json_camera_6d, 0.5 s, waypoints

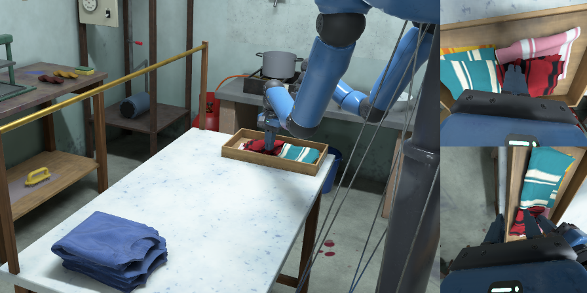R 294 -92 1916, -24 96 17, -8 15 -99, 41. L 186 -2 1851, -3 91 40, -77 -28 58, 2. Base. Camera 759, 5 -92 -39
{"right": {"position": [0.294, -0.092, 1.916], "rotation": [0.967, 0.251, -0.036, -0.076, 0.152, -0.985], "gripper": 0.041}, "left": {"position": [0.186, -0.002, 1.851], "rotation": [-0.639, 0.290, -0.712, -0.768, -0.282, 0.575], "gripper": 0.002}, "base": [0.000, 0.000, 0.000]}

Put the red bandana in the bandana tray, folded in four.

{"right": {"position": [0.294, -0.092, 1.916], "rotation": [0.967, 0.251, -0.036, -0.076, 0.152, -0.985], "gripper": 0.041}, "left": {"position": [0.205, 0.000, 1.842], "rotation": [-0.509, 0.331, -0.794, -0.860, -0.236, 0.453], "gripper": 0.000}, "base": [0.000, 0.000, 0.000]}
